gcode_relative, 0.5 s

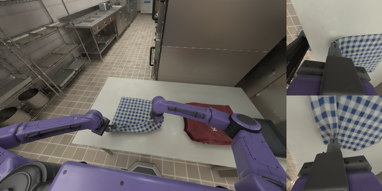R 433 -35 64, 4 0 -100, 92 39 4, 2. L 326 281 61, 14 0 -99, 96 -23 13, 2. Base. Head 8 50. Camera 126 11 691, 64 9 -76, 14 -99 0

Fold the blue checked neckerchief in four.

T1 G91 G1 X-1.0 Y-1.0 Z21.1 A0.1 B-1.0 C-2.5 S5.0
T2 G91 G1 X10.0 Y2.6 Z21.0 A0.0 B0.0 C0.0 S0.0
